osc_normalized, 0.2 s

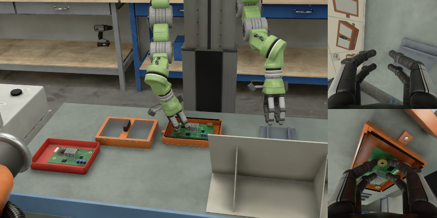R 489 -49 48, -18 29 -94, -84 -54 0, 20, tips 18 -17 147, 18 18 147, -18 16 146, -18 -22 147. L 549 302 140, 37 8 -93, -91 -18 -37, 27, tips 18 21 146, 18 -21 147, -18 -21 147, -18 21 146. Base. Camera 1821 212 917, -84 -20 -50, -21 98 -5

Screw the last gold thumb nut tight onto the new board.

[0.014, 0.009, -0.002, 0.002, 0.000, -0.222, 1.00, 0.000, 0.138, -0.077, 0.000, -0.184, -0.122, 0.000, -0.168, -0.115, 0.000, 0.195, -0.120, 0.000, 0.000, 0.000, 0.000, 0.000, 0.000, 0.57, 0.000, 0.000, 0.000, 0.000, 0.000, 0.000, 0.000, 0.000, 0.000, 0.000, 0.000, 0.000, 0.000, 0.000, 0.000]
